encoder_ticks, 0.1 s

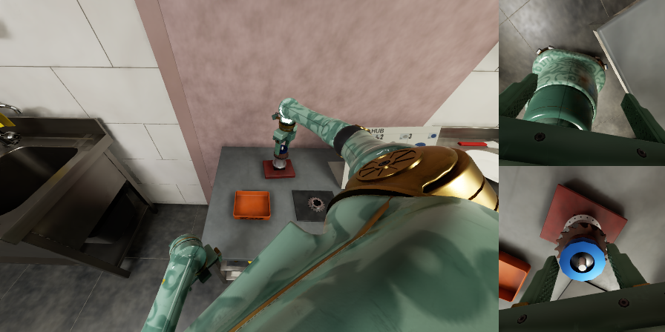R joints 37 59 -29 58 95 -102 -161, 430 -592 160, 0 0 -100, -1 -100 0, 63. L joints 15 -2 -55 91 51 -122 98, 284 -28 44, 0 0 -100, 0 -100 0, 110. Torso joints 439. Base. Camera 94 -55 696, 50 -47 -73, -69 -73 0
2473,2715,1717,2712,3132,889,212,63,2213,2030,1423,3080,2624,658,3162,110,439,0,0,2048

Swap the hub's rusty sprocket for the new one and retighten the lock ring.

2475,2715,1716,2711,3133,890,286,63,2213,2030,1423,3080,2624,658,3162,110,439,0,0,2048
